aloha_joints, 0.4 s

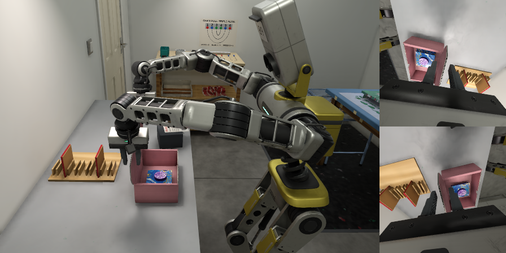R joints 110 27 -111 64 -57 80 -57, 561 -146 193, 0 24 -97, -100 1 0, 30. L joints 115 22 -123 62 -46 76 -63, 565 135 193, 0 -24 -97, 100 -2 0, 30. Torso joints 417. Base. Camera 438 903 698, -6 -89 -45, -100 5 4
[2.013, 0.381, -2.150, 1.074, -0.798, 1.324, -1.092, 0.27, 1.926, 0.465, -1.943, 1.114, -0.992, 1.396, -1.001, 0.27, 0.417, 0.000, 0.000, 0.000]

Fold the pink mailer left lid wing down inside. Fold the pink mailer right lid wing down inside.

[2.015, 0.381, -2.149, 1.074, -0.798, 1.326, -1.091, 0.00, 1.926, 0.465, -1.943, 1.115, -0.992, 1.397, -1.001, 0.00, 0.417, 0.000, 0.000, 0.000]
